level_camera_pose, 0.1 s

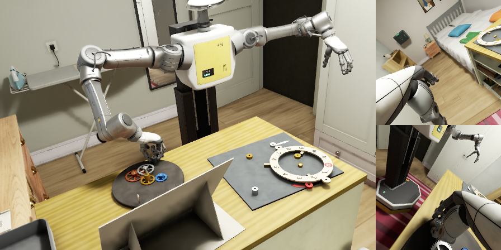R -224 724 1080, 0 100 0, 87 0 49, 17, tips 15 32 134, 27 65 135, 6 65 135, -11 46 60. L 635 550 1430, 0 100 0, -49 0 87, 104, tips 9 10 133, 25 -112 135, 7 -113 135, -11 -113 131. Base. Camera 762, -5 48 88, 99 11 0
R444681520500600500587500549017t500500500i500500500m500500500r500500500 L659638607500600500451500587104t500500500i500500500m500500500r500500500 B500500500

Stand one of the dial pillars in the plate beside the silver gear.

R444680520500600500587500549031t499494500i499508500m501508500r500499506
